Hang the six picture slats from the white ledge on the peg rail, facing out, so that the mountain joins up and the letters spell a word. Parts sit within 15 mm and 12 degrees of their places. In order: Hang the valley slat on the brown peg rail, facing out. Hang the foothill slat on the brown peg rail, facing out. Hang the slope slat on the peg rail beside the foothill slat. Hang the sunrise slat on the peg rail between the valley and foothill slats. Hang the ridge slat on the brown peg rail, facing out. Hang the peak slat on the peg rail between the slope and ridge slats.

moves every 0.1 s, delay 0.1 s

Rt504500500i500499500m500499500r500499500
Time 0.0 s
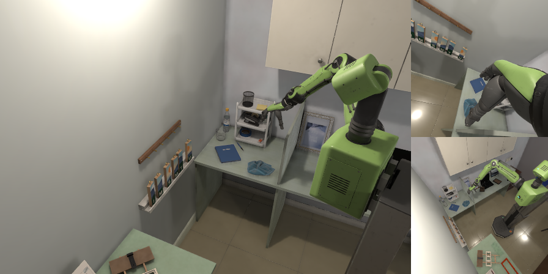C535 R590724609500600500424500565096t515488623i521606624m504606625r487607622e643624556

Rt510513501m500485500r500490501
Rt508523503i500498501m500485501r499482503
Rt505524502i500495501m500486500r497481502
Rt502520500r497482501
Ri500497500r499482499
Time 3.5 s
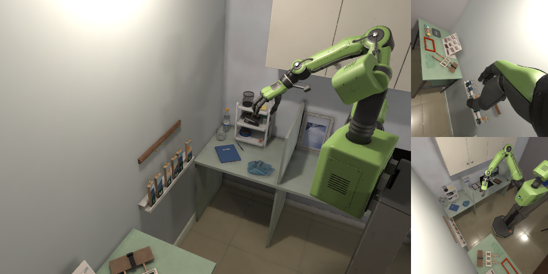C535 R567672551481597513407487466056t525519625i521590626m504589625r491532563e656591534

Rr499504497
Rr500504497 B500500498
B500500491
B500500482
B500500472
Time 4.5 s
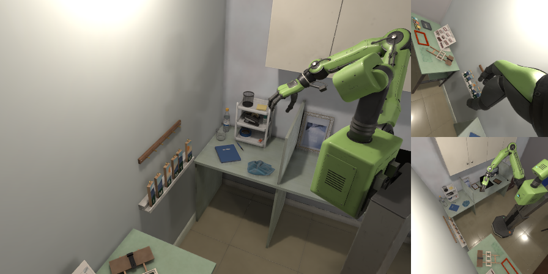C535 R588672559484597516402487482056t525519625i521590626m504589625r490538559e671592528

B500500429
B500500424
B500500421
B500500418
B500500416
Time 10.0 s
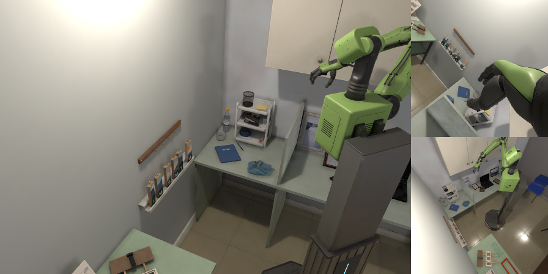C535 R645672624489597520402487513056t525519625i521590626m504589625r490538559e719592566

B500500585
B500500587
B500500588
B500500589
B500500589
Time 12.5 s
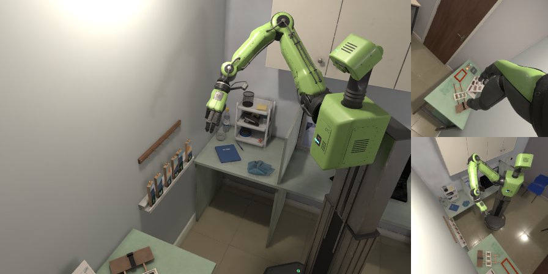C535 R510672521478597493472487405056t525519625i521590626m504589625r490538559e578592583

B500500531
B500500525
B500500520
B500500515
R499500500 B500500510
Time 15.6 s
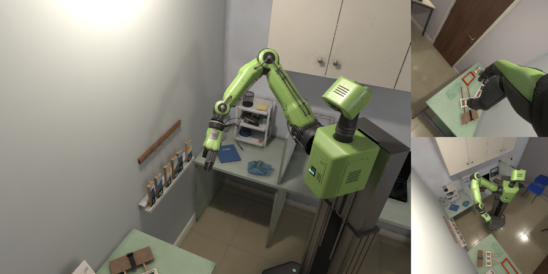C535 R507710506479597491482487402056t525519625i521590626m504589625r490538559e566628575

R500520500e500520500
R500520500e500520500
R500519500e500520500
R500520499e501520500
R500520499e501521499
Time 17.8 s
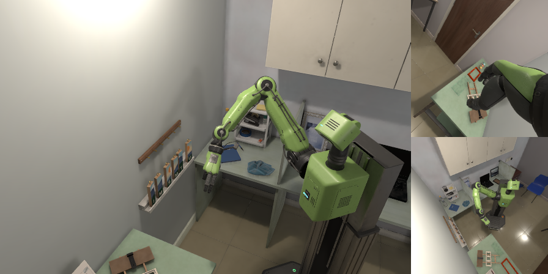C535 R507738506479597491482487402056t525519625i521590626m504589625r490538559e567657575

R500520500e500520500
R500524500e499523500
R500527500e497524501
R500525499e498522500
R500522499e500521500
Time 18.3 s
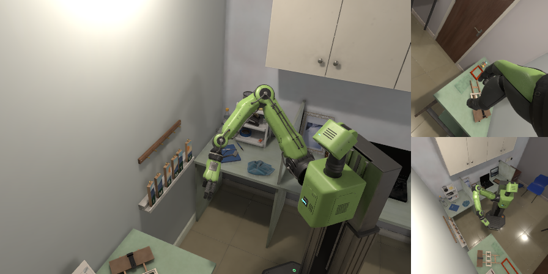C535 R507749507479597491482487402056t525519625i521590626m504589625r490538559e567668575

R500520499e501521500
R500521500e500521500
R500520500e500520500
R500521500e500520500
R500520499e500520500
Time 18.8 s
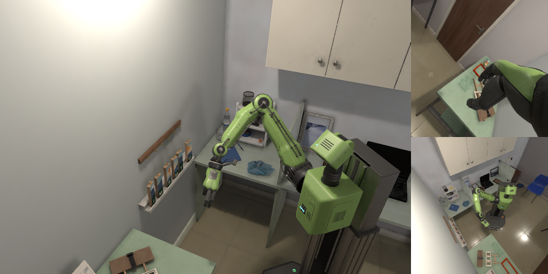C535 R507761506479597491482487402056t525519625i521590626m504589625r490538559e566679575

R500520499e500520500
R500519500e501520500
R500521500e500521500
R500521500e500521500
R500521500e500521500
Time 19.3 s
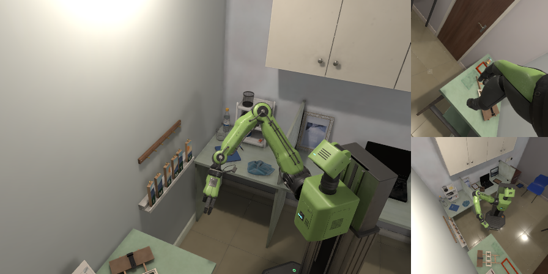C535 R507772506479597491482487402056t525519625i521590626m504589625r490538559e566690575

R500520500e501520500
R500520500e500521500
R500521499e500521500
R500522499e500522500
R500523500e500522500
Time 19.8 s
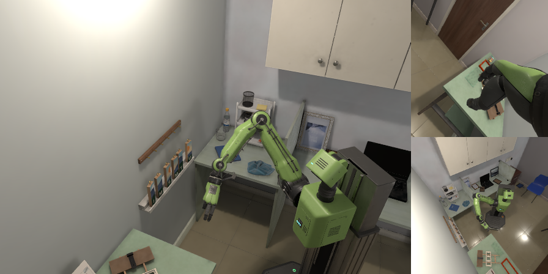C535 R507783506479597491482487402056t525519625i521590626m504589625r490538559e566701575

R500520500e500521500
R500520500e500520500
R500520499e500520500
R500521499e500521500
R500519500e501520499
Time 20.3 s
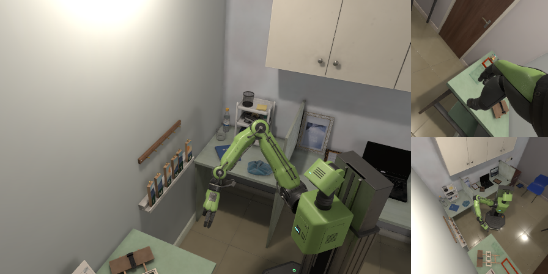C535 R507795506479597491482487402056t525519625i521590626m504589625r490538559e567715575

R500515500e503518499
R500510500e503513499
hold
hold
R500501500
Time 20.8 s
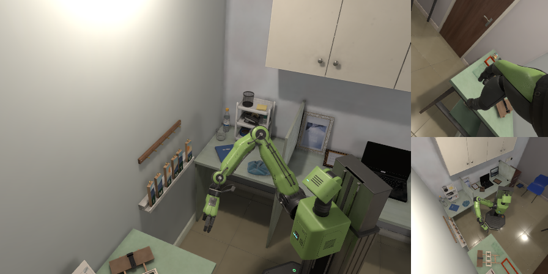C535 R507801506479597491482487402056t525519625i521590626m504589625r490538559e567720575

hold
hold
hold
R495500502501500500500
R489499507502499501500
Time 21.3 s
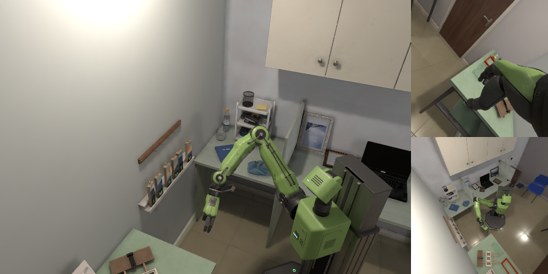C535 R507801507479597491482487402056t525519625i521590626m504589625r490538559e567720575

R478497513502498502500
R470495520503497503500
R463494528504496504500
R459494533504497504500
R459493537503498505500
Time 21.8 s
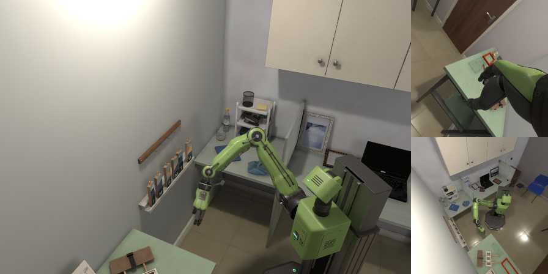C535 R493799517475597495488491401056t525519625i521590626m504589625r490538559e563722574

R461491540503499505500
R464490542503500506500
R467490544502501506500
R469490546502502507500
R472490548502503507500
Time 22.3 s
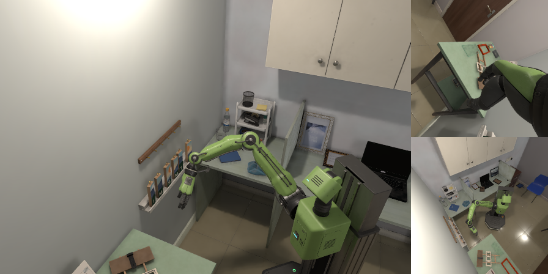C535 R473794540466594498489494401056t525519625i521590626m504589625r490538559e558729576

R475489549501504507500
R479488550501505508500
R481487552502506508500
R484487553502507508500
R487488552502507508500
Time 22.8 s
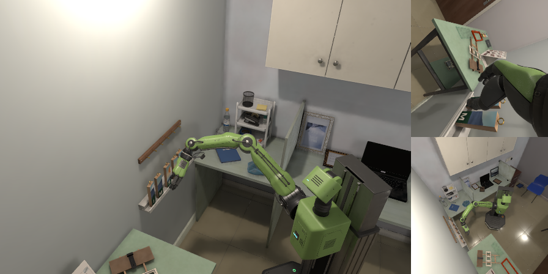C535 R461787567453588504482494402056t525519625i521590626m504589625r490538559e556737580

R490488552503508508500
R492488548503508508500
R494490540503507507500
R496493528503505505500
R498495517502503503500
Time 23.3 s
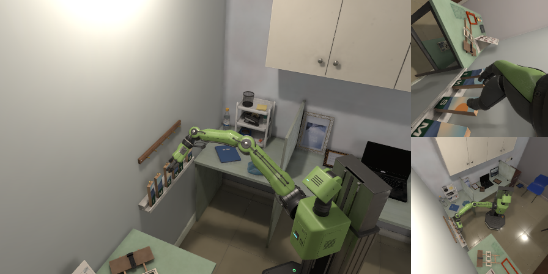C535 R457781592443581514470495405056t525519625i521590626m504589625r490538559e556742585

R499497508
hold
hold
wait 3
R499500499
hold
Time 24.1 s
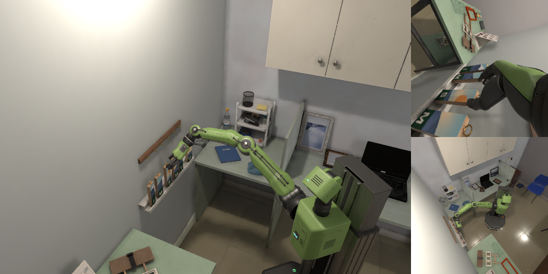C535 R457780595442580516468496405056t525519625i521590626m504589625r490538559e556743585

R500500499
R500500499500500500500
hold
hold
R497501500501501500500
R494503499503501501500
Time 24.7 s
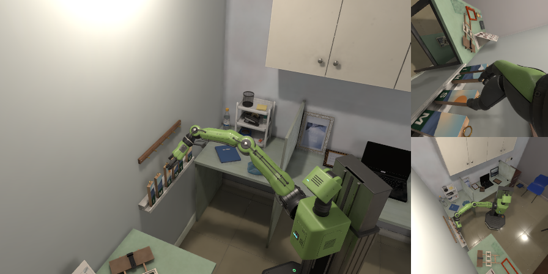C535 R456780594442580516468496405056t525519625i521590626m504589625r490538559e556743585

R489506499505503502500
R486509501505504503500
R485512503505505504500
R487513504505505505500
R491510503504503504500
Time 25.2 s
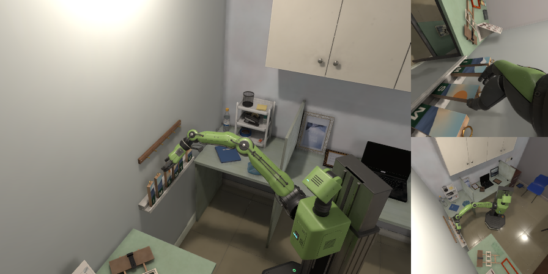C535 R450785596439575526462502408056t525519625i521590626m504589625r490538559e554744583

R494507502503502503500
hold
hold
hold
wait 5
R499499501501500501500
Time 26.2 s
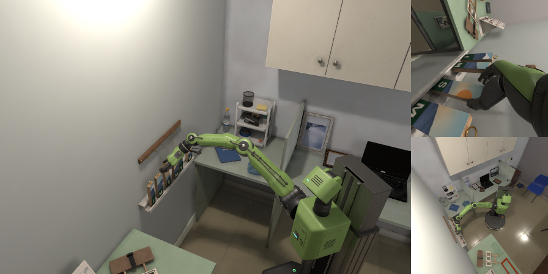C535 R448787597437572530460504409056t525519625i521590626m504589625r490538559e554744583

R498499501501500503500
R496500502502501505500
R495500503503501506500
R495500503504500506500
R497500501503500504500
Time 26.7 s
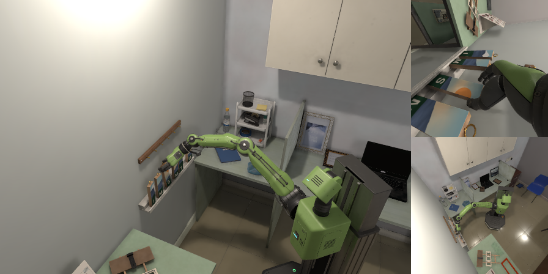C535 R446787598433566534458504409056t525519625i521590626m504589625r490538559e555745584

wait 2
R500499500
hold
Rt500501500i500493500
Rt499510500i500492500
hold
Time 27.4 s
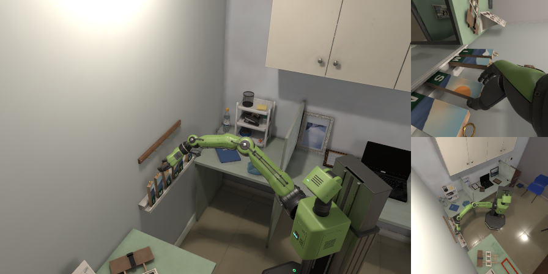C535 R445787598431564535458505409054t525519625i521586626m504589625r490538559e555745585

R500500500
Rt500506500i500498500
Rt500508499i500496500
Rt501511497i500494499
Rt500509497i500492499
Rt500507497i500490499
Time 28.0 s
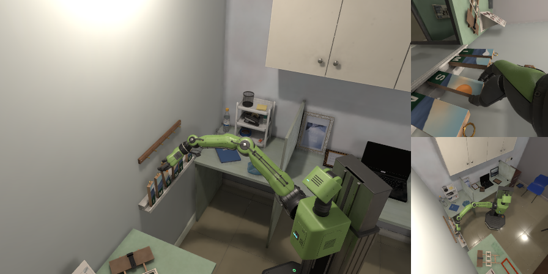C535 R445787598431564535458505409044t524529625i521585625m504589625r490538559e555745585

Rt500506497i500487499
hold
hold
hold
R503500499498499498500
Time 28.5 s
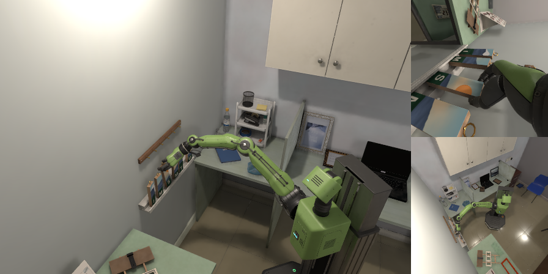C535 R445787598431564535458505409045t524526624i521582625m504589625r490538559e555745585

R506499497496498496500
R512499495494497491500
R517499493492496487500
R519499492492496487500
R518497492493496488500
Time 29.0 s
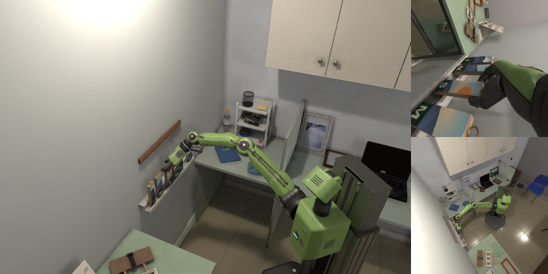C535 R451787596440576525463501407045t524526624i521582625m504589625r490538559e554745584

R515490493496497490500
R512481494498497492500
R514468492498496494500
R518459490497494496500
R516451485499493499500
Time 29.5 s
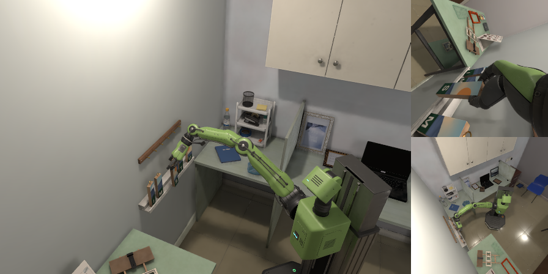C535 R460775591450586514471499404045t524526624i521582625m504589625r490538559e553740580

R510448481501493503500
R501446476504495507500
R496449476505496510500
R492454478506498511500
R492461481506499511500
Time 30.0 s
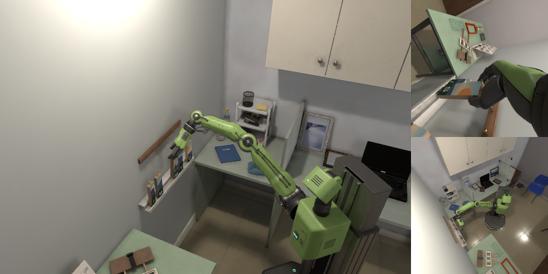C535 R461750581440579514480502402045t524526624i521582625m504589625r490538559e555731575

R493472487505499508500
R496483492503500505500
R497493497501500503500
R499498499
hold
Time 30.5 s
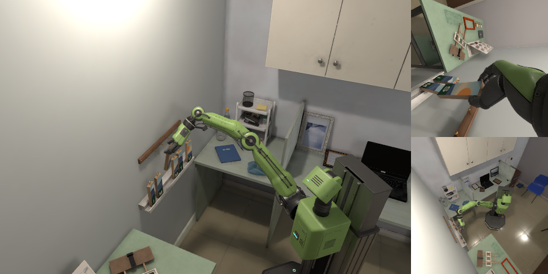C535 R458740576432571519479506402045t524526624i521582625m504589625r490538559e557725570

hold
hold
hold
hold
R500500500
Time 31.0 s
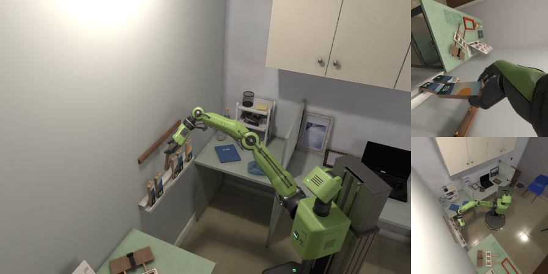C535 R458740576432571519480506402045t524526624i521582625m504589625r490538559e557725570

hold
hold
B500500505
B500500518
B500500532
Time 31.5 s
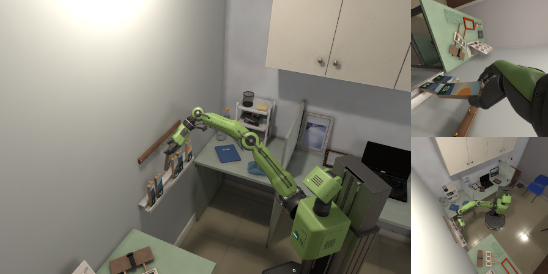C535 R457740575432571518480506402045t524526624i521582625m504589625r490538559e557725570

R499500497 B500500535
B500500523
R501499500
R502499503500500500500
hold
